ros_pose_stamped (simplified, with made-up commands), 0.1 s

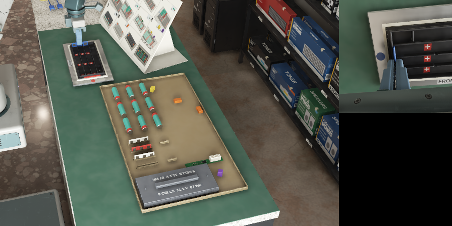R 423 374 37, 1 0 -100, -1 -100 0, 3. Base. Camera 219 -1300 1105, 25 71 -65, 95 -30 4
pose: {position: {x: 0.4230, y: 0.3735, z: 0.0370}, orientation: {x: -1.000, y: 0.006, z: -0.003, w: 0.002}}
gripper: {position: 0.0028}
base: {forward: 0.0000, left: 0.0000, turn_left: 0.000}

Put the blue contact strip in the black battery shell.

pose: {position: {x: 0.4229, y: 0.3735, z: 0.0368}, orientation: {x: -1.000, y: 0.005, z: -0.002, w: 0.002}}
gripper: {position: 0.0197}
base: {forward: 0.0001, left: 0.0000, turn_left: 0.000}
